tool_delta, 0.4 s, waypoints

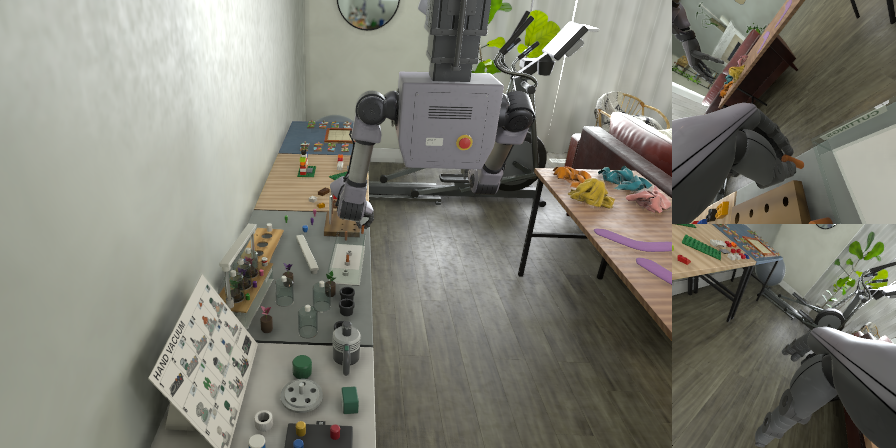R 619 889 2127, 0 100 0, 5 0 100, 96, tips 15 -12 123, 26 105 124, 5 106 125, -16 106 122, -40 102 103. L 128 1012 1924, -3 98 21, -99 0 -14, 6, tips 15 -35 124, 21 -57 125, 5 -55 125, -11 -40 66, -27 -38 59. Base. Camera 1092, 1 46 89, 100 -1 0

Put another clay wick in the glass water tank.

R500500500 L531528440491500458494t500490497i500506498m500505498r500500495l500500496
